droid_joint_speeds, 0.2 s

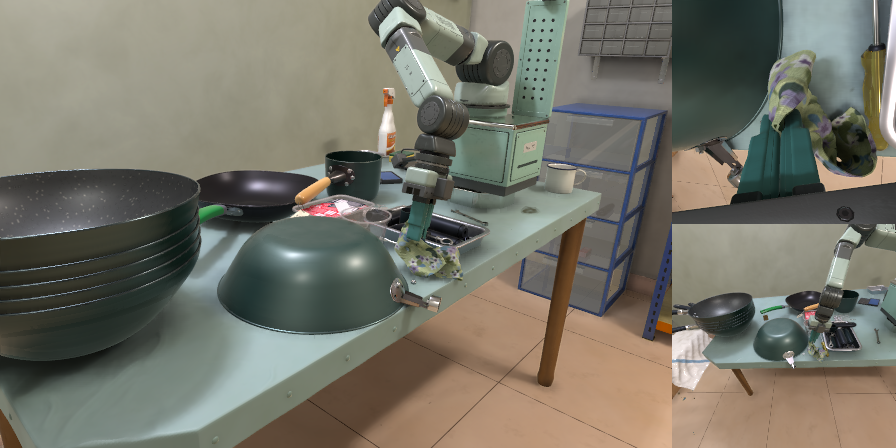R joints 10 70 50 92 -86 46 -13, 549 171 776, 27 1 -96, -96 -5 -27, 5. Camera 1301 689 1110, -67 -66 -33, -70 71 2

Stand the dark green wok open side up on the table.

[-0.08, 0.20, -0.16, -0.06, -0.24, -0.14, 0.18, 1.00]
